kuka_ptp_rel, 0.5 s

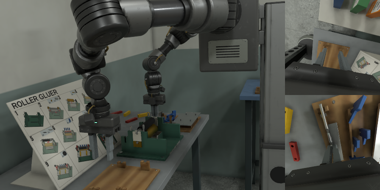R joints 76 51 -118 90 -51 -9 43, 457 -422 34, 0 0 -100, -100 8 0, 6. L joints 94 61 -120 121 -66 -12 52, 390 399 162, 0 0 -100, 100 -9 0, 38. Torso joints 862. Base. Camera -8 1212 527, 30 -93 -21, -95 -29 -7

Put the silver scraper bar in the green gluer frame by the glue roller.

R: PTP_REL {A1 8.14, A2 2.80, A3 -1.26, A4 8.03, A5 -5.64, A6 0.77, A7 4.59}
R: GRIP(0.5)
L: PTP_REL {A1 0.51, A2 0.32, A3 0.09, A4 0.41, A5 -0.39, A6 0.28, A7 0.13}
SET_torso({t1 -3.4})
